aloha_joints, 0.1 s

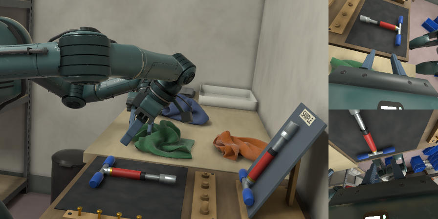R joints 102 25 -105 78 -49 97 64, 432 -99 124, -50 11 -86, -23 -97 1, 42. L joints 48 34 -34 89 -83 93 -60, 477 113 83, -15 -73 -67, -98 19 0, 44. Torso joints 309. Base. Camera 379 -1041 420, 14 96 -23, 99 -12 10
[0.835, 0.587, -0.598, 1.558, -1.454, 1.616, -1.051, 0.40, 1.783, 0.436, -1.839, 1.367, -0.860, 1.686, 1.125, 0.38, 0.309, 0.000, 0.000, 0.000]

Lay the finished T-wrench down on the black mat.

done
